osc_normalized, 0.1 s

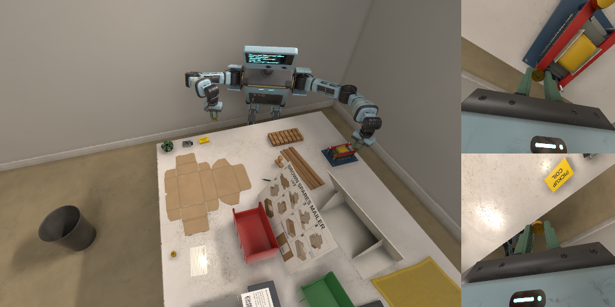R 500 -317 157, 1 1 -100, 0 -100 -1, 25. L 579 591 81, 0 0 -100, -67 -74 0, 24. Base. Camera 1603 19 1107, -64 -14 -75, -17 98 -3

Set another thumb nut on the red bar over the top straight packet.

[0.000, 0.000, 0.000, 0.000, 0.000, 0.000, 1.00, -0.004, 0.001, -0.001, 0.000, 0.000, -0.353, 1.00, 0.000, 0.000, 0.000]
